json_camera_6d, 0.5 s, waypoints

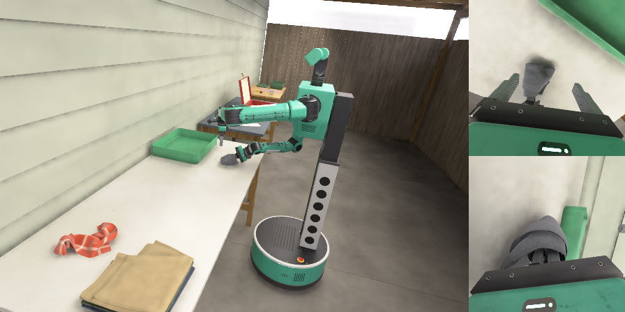R -41 23 1941, -92 38 8, -36 -75 -56, 4. L -94 -103 1916, -9 91 40, -8 -41 91, 103. Base. Camera 845, 10 -91 -40
{"right": {"position": [-0.041, 0.023, 1.941], "rotation": [0.148, 0.548, -0.823, -0.355, -0.747, -0.561], "gripper": 0.004}, "left": {"position": [-0.094, -0.103, 1.916], "rotation": [-0.993, -0.048, -0.105, -0.077, -0.409, 0.909], "gripper": 0.103}, "base": [0.000, 0.000, 0.000]}

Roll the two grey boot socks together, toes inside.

{"right": {"position": [-0.041, 0.023, 1.942], "rotation": [0.149, 0.550, -0.822, -0.355, -0.746, -0.563], "gripper": 0.000}, "left": {"position": [-0.082, -0.065, 1.921], "rotation": [-0.993, -0.057, -0.105, -0.072, -0.409, 0.910], "gripper": 0.106}, "base": [0.000, 0.000, 0.000]}
